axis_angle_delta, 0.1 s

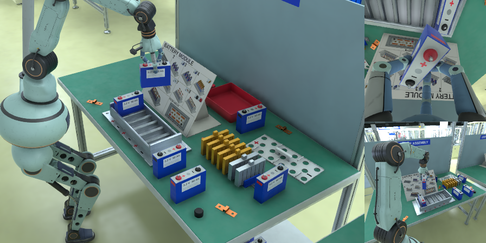R 437 -197 267, 13 9 -99, 7 99 10, 28, tips 0 -38 147, 9 10 141, -9 10 142. Base. Camera 65 -1906 1153, 23 80 -56, 96 -28 0

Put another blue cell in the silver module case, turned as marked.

position: -3.3 -2.4 -3.3; rotation: -0.07 0.01 1.00 9.9; gripper: 1.3; thumb: 0.0 4.2 -2.0; index: -0.1 -2.4 -0.8; middle: 0.0 -2.4 -0.8
